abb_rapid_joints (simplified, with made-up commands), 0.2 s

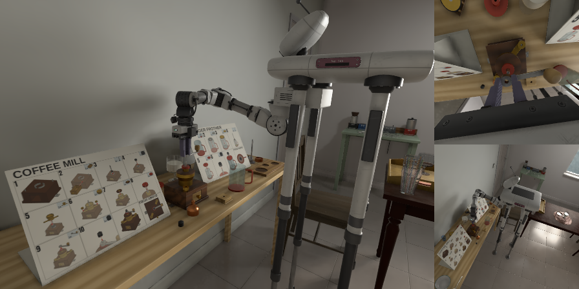R joints -4 107 -86 106 -72 89 108, 479 410 215, -1 1 -100, 6 -100 -1, 21. Torso joints 644. Base. Camera -182 1087 490, 57 -78 -24, -80 -60 3
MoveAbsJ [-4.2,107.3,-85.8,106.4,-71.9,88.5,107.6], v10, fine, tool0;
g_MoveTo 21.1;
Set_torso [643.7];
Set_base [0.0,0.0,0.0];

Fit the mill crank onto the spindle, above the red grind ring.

MoveAbsJ [-3.4,107.0,-86.8,107.3,-72.4,87.6,110.6], v60, fine, tool0;
g_MoveTo 0.0;
Set_base [0.1,0.1,0.0];
